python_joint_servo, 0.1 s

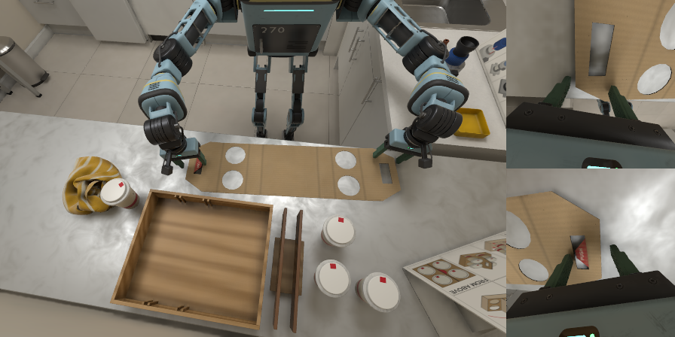R joints 108 27 -64 44 -105 98 7, 668 -313 19, -4 11 -99, 12 -99 -12, 70. L joints 102 40 -61 64 -102 100 11, 622 349 20, -4 -13 -99, -16 -98 13, 71. Torso joints 388. Base. Camera 1021 -59 726, -43 -6 -90, -6 100 -4
right.servo_j([1.880, 0.477, -1.117, 0.774, -1.832, 1.715, 0.124])
right.gripper.move(0.070)
left.servo_j([1.784, 0.700, -1.061, 1.112, -1.775, 1.749, 0.185])
left.gripper.move(0.071)
torso.move(0.388)
base.move(0.000, 0.000, 0.000)

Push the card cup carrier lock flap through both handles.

right.servo_j([1.879, 0.477, -1.117, 0.782, -1.832, 1.715, 0.130])
left.servo_j([1.783, 0.702, -1.060, 1.115, -1.775, 1.748, 0.194])
